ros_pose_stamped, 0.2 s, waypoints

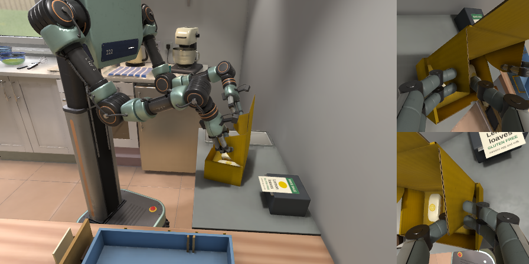R 626 -125 152, 38 33 -86, 13 -94 -31, 0, tips 0 -8 146, 12 7 146, -12 7 146. L 612 73 178, 43 -62 -65, -23 -77 59, 16, tips 0 17 146, 12 -17 147, -12 -16 147. Base. Camera 759 -810 562, -30 84 -46, 93 35 4
right_pose: {position: {x: 0.6257, y: -0.1250, z: 0.1521}, orientation: {x: -0.964, y: -0.030, z: -0.203, w: 0.167}}
right_gripper: {position: 0.0000}
right_thumb: {thumb_x: 0.0000, thumb_y: -0.0084, thumb_z: 0.1457}
right_index: {index_x: 0.0115, index_y: 0.0075, index_z: 0.1458}
right_middle: {middle_x: -0.0115, middle_y: 0.0073, middle_z: 0.1458}
left_pose: {position: {x: 0.6123, y: 0.0725, z: 0.1780}, orientation: {x: 0.908, y: -0.036, z: 0.250, w: 0.333}}
left_gripper: {position: 0.0165}
left_thumb: {thumb_x: 0.0000, thumb_y: 0.0172, thumb_z: 0.1459}
left_index: {index_x: 0.0115, index_y: -0.0168, index_z: 0.1473}
left_middle: {middle_x: -0.0115, middle_y: -0.0159, middle_z: 0.1467}
base: {forward: 0.0000, left: 0.0000, turn_left: 0.000}

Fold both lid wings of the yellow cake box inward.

right_pose: {position: {x: 0.6253, y: -0.1223, z: 0.1513}, orientation: {x: -0.961, y: -0.002, z: -0.222, w: 0.165}}
right_thumb: {thumb_x: 0.0000, thumb_y: -0.0019, thumb_z: 0.1428}
right_index: {index_x: 0.0115, index_y: 0.0039, index_z: 0.1445}
right_middle: {middle_x: -0.0115, middle_y: 0.0032, middle_z: 0.1445}
left_pose: {position: {x: 0.6112, y: 0.0679, z: 0.1785}, orientation: {x: 0.895, y: -0.019, z: 0.261, w: 0.360}}
left_gripper: {position: 0.0287}
left_thumb: {thumb_x: 0.0000, thumb_y: 0.0222, thumb_z: 0.1459}
left_index: {index_x: 0.0115, index_y: -0.0248, index_z: 0.1463}
left_middle: {middle_x: -0.0115, middle_y: -0.0199, middle_z: 0.1467}
